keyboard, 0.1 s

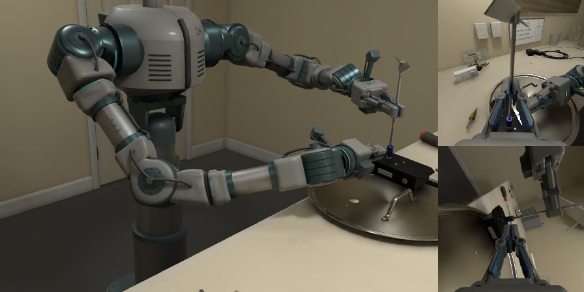R 362 334 938, 76 8 65, 29 -93 -21, 1. L 400 243 964, 25 14 -96, -97 10 -24, 3. Base. Camera 414, 1 33 94, 100 -2 0

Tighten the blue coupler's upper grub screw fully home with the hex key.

R> i7 e1 j6 x1 L> x3
